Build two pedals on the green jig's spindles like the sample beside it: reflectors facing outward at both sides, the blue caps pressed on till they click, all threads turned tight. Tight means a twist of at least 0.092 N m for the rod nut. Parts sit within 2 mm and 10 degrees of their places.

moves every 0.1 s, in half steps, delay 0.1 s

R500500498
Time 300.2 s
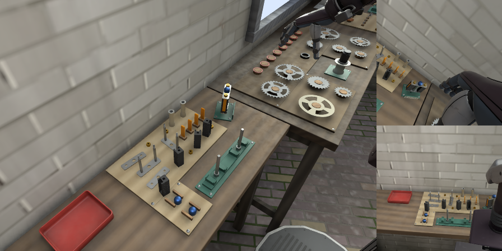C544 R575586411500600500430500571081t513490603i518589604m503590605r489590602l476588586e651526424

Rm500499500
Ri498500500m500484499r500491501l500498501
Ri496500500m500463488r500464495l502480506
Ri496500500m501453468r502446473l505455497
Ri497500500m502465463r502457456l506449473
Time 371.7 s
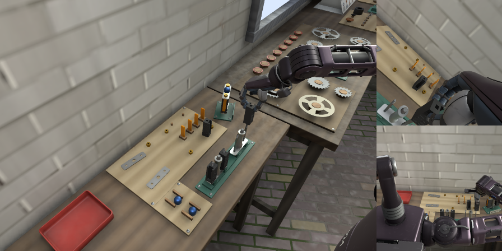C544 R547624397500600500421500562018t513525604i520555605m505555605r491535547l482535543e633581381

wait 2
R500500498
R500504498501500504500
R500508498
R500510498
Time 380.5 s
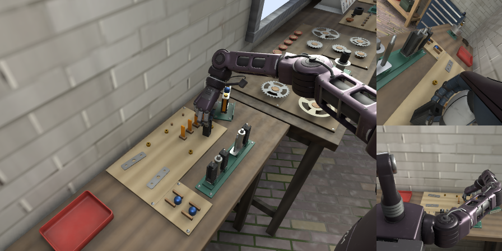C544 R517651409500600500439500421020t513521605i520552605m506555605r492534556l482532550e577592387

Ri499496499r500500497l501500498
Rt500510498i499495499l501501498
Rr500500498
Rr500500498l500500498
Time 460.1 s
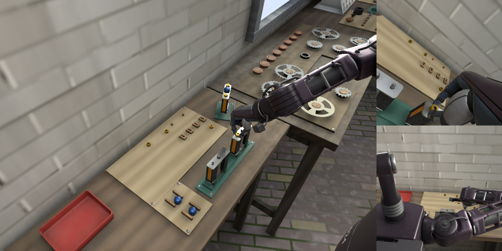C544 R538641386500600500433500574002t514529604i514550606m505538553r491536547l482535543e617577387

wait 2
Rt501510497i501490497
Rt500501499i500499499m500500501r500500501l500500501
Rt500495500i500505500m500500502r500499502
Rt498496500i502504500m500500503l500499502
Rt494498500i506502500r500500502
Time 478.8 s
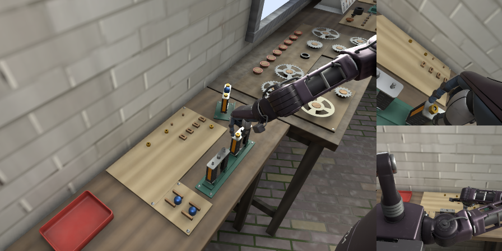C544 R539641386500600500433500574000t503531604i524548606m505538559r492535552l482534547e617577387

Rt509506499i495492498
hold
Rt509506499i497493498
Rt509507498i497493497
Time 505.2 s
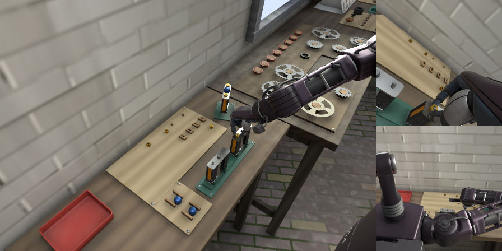C544 R539642386500600500432500574003t513529605i514550607m505538559r492535552l482534547e617577387

Rt500497500i500503500
Rt495498500i505502500
Rt489501500i509499500
Rt488504500i511496500
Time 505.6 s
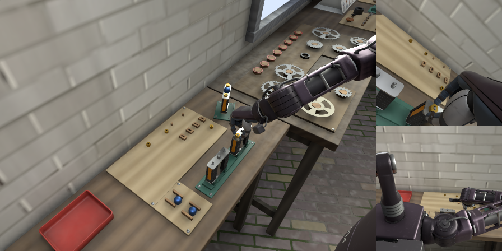C544 R539642386500600500433500574008t512525605i516554607m505538559r492535552l482534547e617577387

Rt493506499i507494499
Rt500508499i501492499
Rt506510499i495490498
Rt508510498i494489497
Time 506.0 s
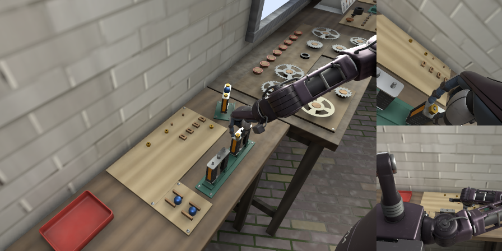C544 R539642386500600500433500574000t504530605i524548606m505538559r492535552l482534547e617577387

Rt509506499i496493498
hold
Rt509506498i496493497
hold
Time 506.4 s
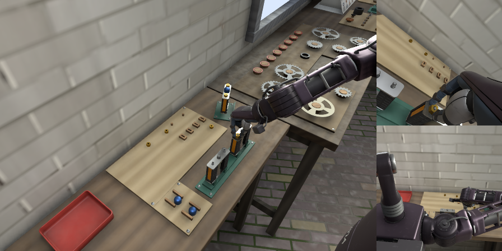C544 R538641386500600500432500574000t506532605i521547607m505538559r492535552l482534547e617577387

Rt509508497i496492496
Ri496491497
hold
Rt507511497
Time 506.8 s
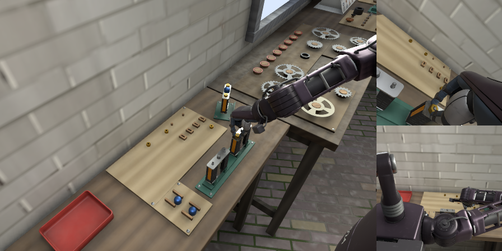C544 R538641386500600500432500574001t510530605i517549606m505538559r492535552l482534547e617577387

Rt506511496
Rt503499500i498501500
Rt503496500i498504500
Rt502496499i498504499
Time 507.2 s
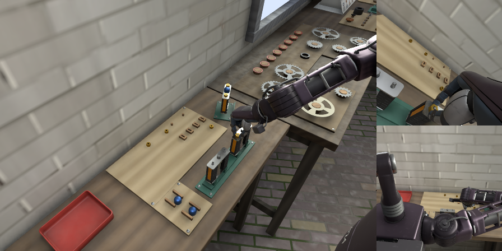C544 R539641386500600500432500574003t513529605i514550607m505538559r492535552l482534547e617577387

Rt498497499i503503499
Rt492500500i508500500
Rt489503500i511497500
Rt490505500i509495500
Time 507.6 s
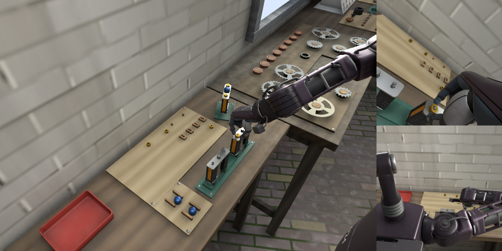C544 R539642386500600500433500574008t512525604i516554606m505538559r492535552l482534547e617577387

Rt496507500i503493500
Rt503509499i497491498
R500500498t508511499i494489497
Rt510506499
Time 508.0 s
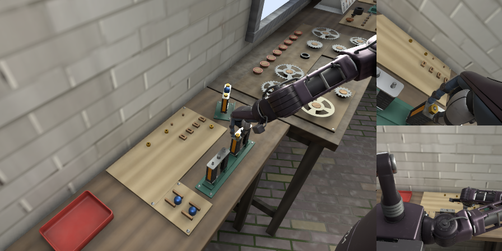C544 R538641386500600500433500574000t504532605i524548607m505538559r492535552l482534547e617577387

Ri496493498
hold
Rt508506498
Rt508507498i496492497
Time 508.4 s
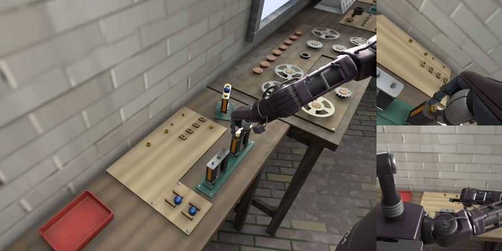C544 R538641386500600500432500574000t507532605i521547607m505538559r492535552l482534547e617577387

Rt508508498
Rt508508497
Rt508509497i497491496
hold
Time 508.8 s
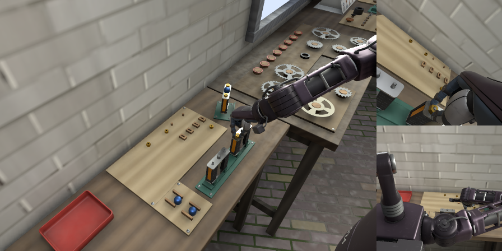C544 R538641386500600500432500574000t508530604i518548607m505538559r492535552l482534547e617577387

Rt504499500i498501499
Rt503496500i500503500
Rt503495500i501505500
R500498498t500497500i502503500
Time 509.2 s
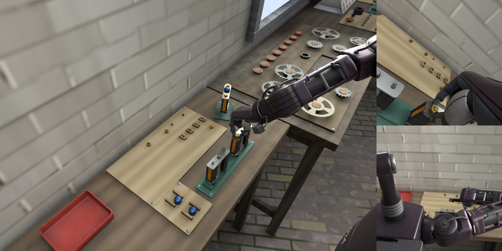C544 R538642386500600500432500574004t509528604i516551606m505538559r492535552l482534547e617577387

Rt496500500i505500500
Rt493503500i507497500
Rt493505500i507495500
Rt497505500i503495500
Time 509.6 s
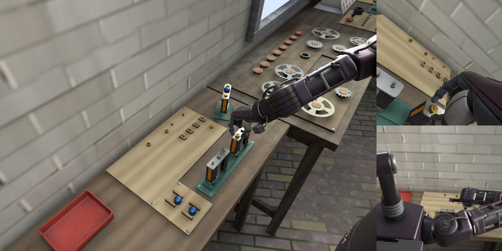C544 R538642386500600500433500574006t507526605i521553606m505538559r492535552l482534547e617577387

Rt502507500i498493499
Rt507510499i494490498
Rt508510498i494489497
Rt509506499i496493498
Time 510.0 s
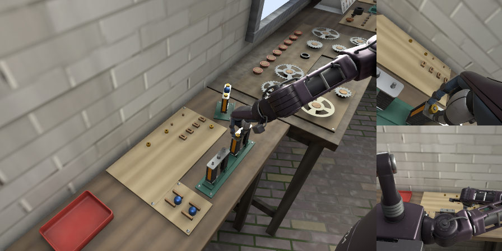C544 R538641386500600500433500574000t505532605i523547606m505538559r492535552l482534547e617577387

hold
hold
hold
Rt508507498i497493497
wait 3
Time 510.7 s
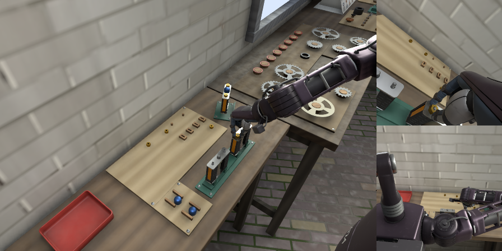C544 R538641386500600500432500574000t507531605i519548607m505538559r492535552l482534547e617577387

hold
Rt500498500i501502500
Rt499496500i503504500
Rt498496500
Rt498498500i503502500
Rt497501500i503499500
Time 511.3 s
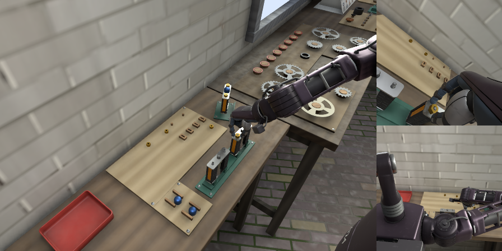C544 R538641386500600500433500574004t506528605i522551607m505538559r492535552l482534547e617577387

Rt497502500i503498500
Rt498504500i501497500
Rt502505499i499495499
Rt506508499i495491498
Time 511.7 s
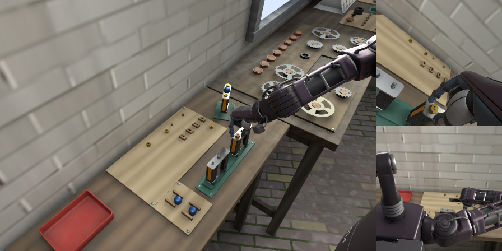C544 R538641386500600500433500574002t503529605i525550607m505538559r492535552l482534547e617577387

Rt509510498i494489497
Rt509506499i495492498
Ri496493498
hold
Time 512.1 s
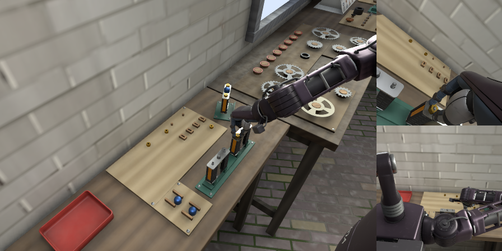C544 R538641386500600500433500574000t506532605i521547607m505538559r492535552l482534547e617577387

hold
Ri498493498
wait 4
Rt505508498i499491497
Rt501504499i501496498
Rt497499500i504501499
Rt497497500i503503500
Rt500496500i500504500
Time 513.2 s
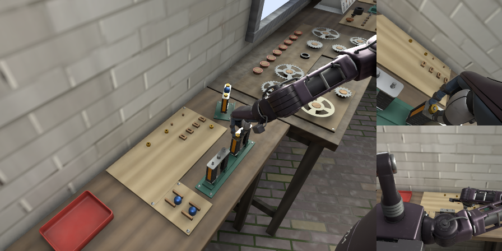C544 R538641386500600500433500574000t505531604i522547606m505538559r492535552l482534547e617577387

Rt504495500i495505500
Rt508495500i492505500
Rt508496500i492504500
Rt499500500i499500500m500500501
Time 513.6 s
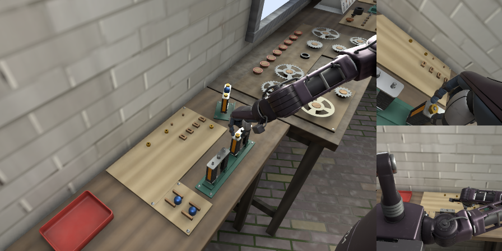C544 R538641386500600500433500574006t508527605i519553606m505538559r492535552l482534547e617577387

Rt502499500i497500499m500499503r500499502l500500501
Rr500499503
Rl500500501
R500494498t501496500i498504500l500500501
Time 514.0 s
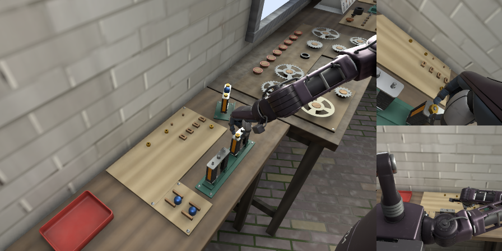C544 R538641386500600500433500574008t512525605i514554606m505537561r492534554l482534548e617577387

R498468500i499504500r500500501l500500501
R496446507
R480464534
R465506565l501500501
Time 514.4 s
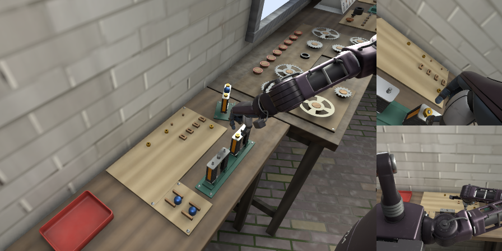C544 R538636386500600500432500574013t512521605i513557606m505537562r492534555l481534549e618576387

R454550586500502498500
R451574591
R451586589500502500500l500499501
R454586586502502501500
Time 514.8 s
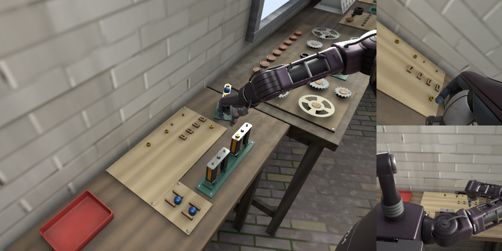C544 R530643402501600499433501574014t512521605i513558606m505537562r492534556l482534550e610577389

R462576570502502501500
R475558548502502501500
R488534524
hold
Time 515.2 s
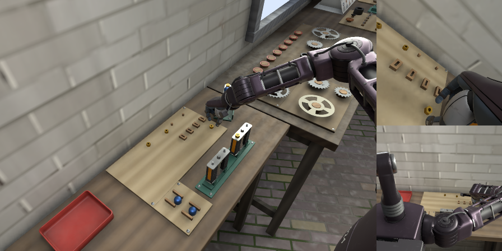C544 R523658416501600499434501575014t512521605i513558606m505537562r492534556l482533550e598583390

hold
hold
R500500498
hold
